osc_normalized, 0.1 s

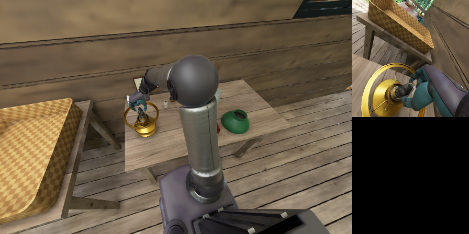R 516 202 213, 0 0 -100, 27 96 0, 28, tips 15 16 124, 15 74 125, 6 44 67, -10 41 60, -22 41 53. Base. Head -17 52. Camera 14 132 729, 59 -18 -79, -29 -96 0

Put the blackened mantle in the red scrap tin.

[-0.002, -0.002, 0.075, 0.000, 0.000, 0.000, 0.73, 0.000, 0.000, 0.000, 0.000, 0.000, 0.000, 0.000, 0.000, 0.000, 0.000, 0.000, 0.000, 0.000, 0.000, 0.000, 0.000, 0.000, 0.000, 0.000, 0.000]
